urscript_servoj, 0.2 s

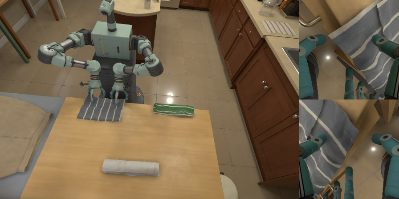R joints 109 18 -121 137 -156 94 99, 444 -76 847, 57 0 -82, -82 0 -57, 95, tips 0 -56 147, 48 28 147, -48 28 147. L joints 107 23 -119 139 -158 98 94, 444 97 848, 57 0 -82, 82 0 57, 96, tips 0 56 146, 48 -28 146, -48 -27 147. Torso joints 258. Base. Camera 1109 313 1848, -58 1 -82, -8 99 7
servoj([1.8992, 0.3189, -2.1074, 2.3936, -2.7158, 1.6469, 1.7215]) # right
rq_move(84) # right
set_thumb([0.000, -0.056, 0.147]) # right
set_index([0.048, 0.028, 0.147]) # right
set_middle([-0.048, 0.028, 0.147]) # right
servoj([1.8611, 0.4051, -2.0736, 2.4248, -2.7634, 1.7026, 1.6321]) # left
rq_move(83) # left
set_thumb([0.000, 0.056, 0.146]) # left
set_index([0.048, -0.028, 0.146]) # left
set_middle([-0.048, -0.027, 0.147]) # left
set_torso([0.258])
set_base([0.000, 0.000, 0.0000])

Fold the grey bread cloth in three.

servoj([1.8855, 0.3125, -2.1392, 2.3669, -2.7838, 1.6503, 1.7272]) # right
rq_move(83) # right
set_index([0.049, 0.028, 0.147]) # right
set_middle([-0.049, 0.028, 0.147]) # right
servoj([1.8460, 0.3993, -2.1032, 2.3970, -2.8329, 1.7029, 1.6367]) # left
set_index([0.049, -0.028, 0.146]) # left
set_middle([-0.049, -0.028, 0.147]) # left
set_base([0.000, 0.000, 0.0003])
